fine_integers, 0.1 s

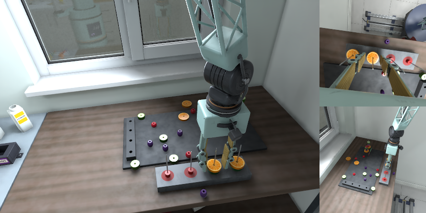R 678 -349 70, 0 0 -100, -53 85 0, 60. Base. Camera 218 -412 659, 69 38 -61, 43 -90 -7
67840,-34945,6960,8696,-30178,-32,6038,0,0,0

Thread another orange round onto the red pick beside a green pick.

67844,-34945,7223,8696,-30167,-43,6040,2,0,0
